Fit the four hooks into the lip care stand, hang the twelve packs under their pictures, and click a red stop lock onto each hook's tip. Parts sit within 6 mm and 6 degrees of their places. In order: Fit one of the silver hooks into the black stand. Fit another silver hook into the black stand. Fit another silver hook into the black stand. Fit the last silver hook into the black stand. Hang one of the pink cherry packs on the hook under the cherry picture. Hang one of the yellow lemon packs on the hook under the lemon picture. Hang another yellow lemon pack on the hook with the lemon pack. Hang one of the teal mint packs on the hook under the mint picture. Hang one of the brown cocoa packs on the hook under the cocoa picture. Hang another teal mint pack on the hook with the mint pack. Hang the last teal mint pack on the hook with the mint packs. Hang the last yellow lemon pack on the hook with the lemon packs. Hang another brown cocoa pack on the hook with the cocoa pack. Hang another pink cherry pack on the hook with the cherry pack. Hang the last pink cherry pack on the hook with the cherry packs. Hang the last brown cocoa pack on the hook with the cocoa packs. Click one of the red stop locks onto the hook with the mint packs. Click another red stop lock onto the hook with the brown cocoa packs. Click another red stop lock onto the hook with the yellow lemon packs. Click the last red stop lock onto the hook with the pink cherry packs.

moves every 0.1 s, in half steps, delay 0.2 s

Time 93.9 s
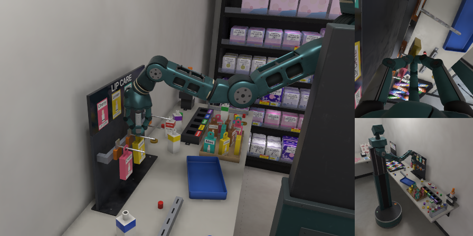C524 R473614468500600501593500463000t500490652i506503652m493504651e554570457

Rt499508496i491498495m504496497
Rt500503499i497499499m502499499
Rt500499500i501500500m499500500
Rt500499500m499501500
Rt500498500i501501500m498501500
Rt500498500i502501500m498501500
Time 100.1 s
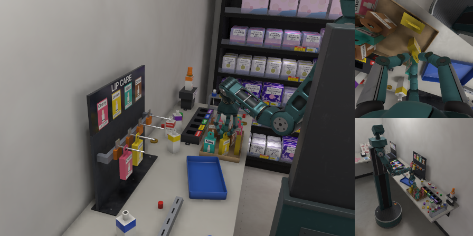C524 R563646539500600500470500405024t500480653i517510653m483510653e603602476

Rt500503500i497498500m503498500
Rt500506500i495497500m505497500
Ri495497500
Rt500506500i495497500m505497500
Rt500506500i495497500m505497500
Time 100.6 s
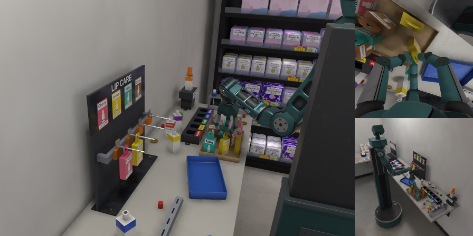C524 R563646539500600500470500405016t500484653i514508653m486508653e603602476

Rt500506500i495497500m505497500
Rt500506499i494497499m505497499
Rt500500499i499499499
Rt500503498i493496496m505497497
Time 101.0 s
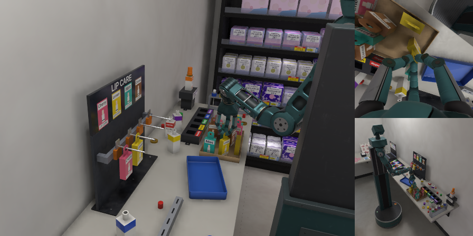C524 R563646539500600500470500405004t500491653i510506654m491505653e603602476

Rt500507496i489494493m508495495
Rt500510495i486492492m511494493
hold
Rt500508496
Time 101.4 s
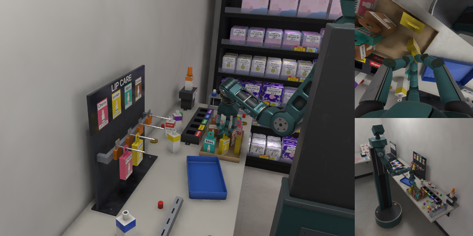C524 R563646539500600500470500405001t500492652i509505653m493504652e603602476

hold
hold
R500492500
R500482500
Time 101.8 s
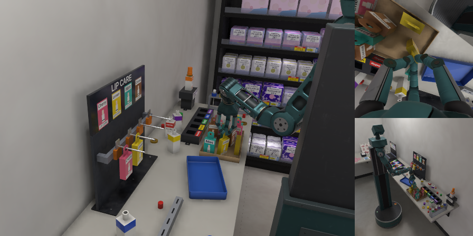C524 R563646539500600500470500405000t500493652i509505653m493504652e603602476

R500468500
R500456500
R500440500
R500426500
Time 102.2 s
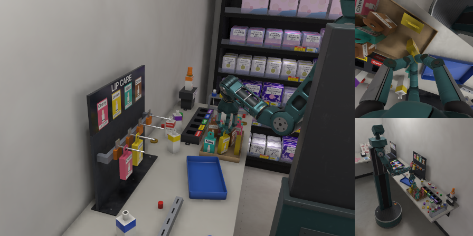C524 R563641539500600500470500405000t500493652i509505653m493504652e602602477

R500416500
R497412497
R479422481500496500500
R455438463500490500500
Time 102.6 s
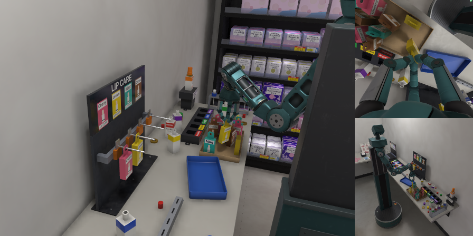C524 R563625539500600501470501405000t500493652i509505653m493504652e597599481

R436454444500484500500
R424466434500480500500
R420476429500478500500
R419484424500478500500
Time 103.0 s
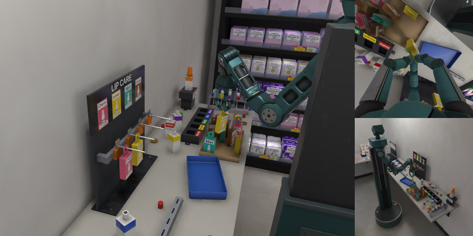C524 R553612530500600501479501402000t500493652i509505653m493504652e589595480

R419492423500478500500
R419494423499478497500
R420496421497476497500
R421498419497478497500
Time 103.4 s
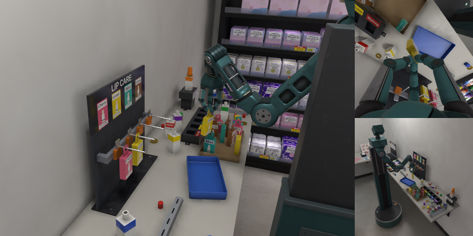C524 R537610516500600502493502400000t500493652i509505653m493504652e582593475

R422500419497480497500
R423500417497480497500
R427500419497482497500
R431500420497484497500
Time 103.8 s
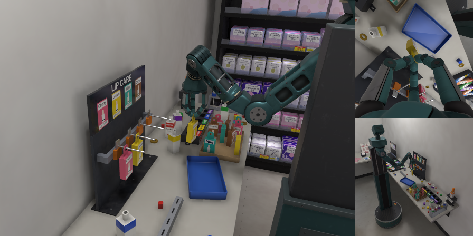C524 R520609499503600500509500400000t500493652i509505653m493504652e573589467

R440500431497488497500
R455500444497490497500
R476500469
R493500489
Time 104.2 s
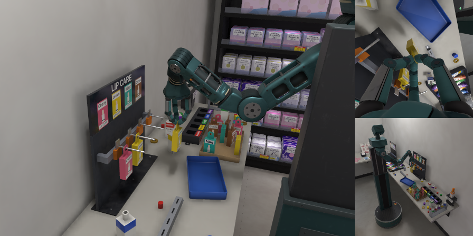C524 R504609481507600499522497402000t500493652i509505653m493504652e562580459

hold
hold
hold
B499500500
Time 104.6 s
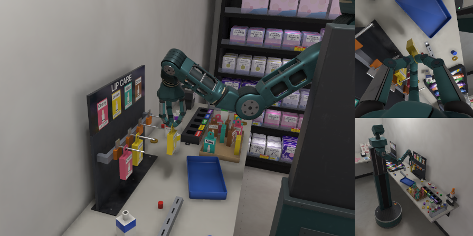C524 R502609478507600498523496403000t500493652i509505653m493504652e561579458

B490500500
Ri486493492m510496495 B475500500
B462500500
B458500501
